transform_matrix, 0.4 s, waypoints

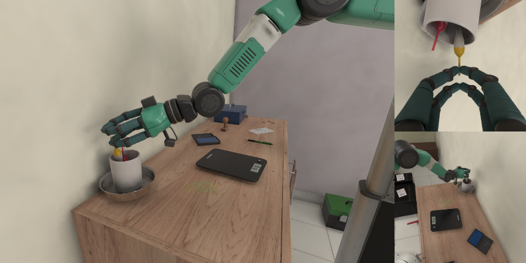R 517 -699 180, 59 -74 -34, 73 66 -18, 0, tips 18 -8 147, 18 6 148, -18 5 147, -18 -7 146. Camera 771 -276 337, -79 -53 -31, -56 83 1
matrix: -0.355 0.729 0.585 0.517 0.144 0.661 -0.736 -0.699 -0.924 -0.177 -0.340 0.180; gripper: 0.000; thumb: 0.018 -0.008 0.147; index: 0.018 0.006 0.148; middle: -0.018 0.005 0.147; ring: -0.018 -0.007 0.146

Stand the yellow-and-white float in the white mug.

matrix: -0.359 0.729 0.584 0.520 0.152 0.662 -0.734 -0.698 -0.921 -0.174 -0.348 0.144; thumb: 0.018 -0.003 0.145; index: 0.018 -0.002 0.144; middle: -0.018 -0.002 0.144; ring: -0.018 -0.001 0.144
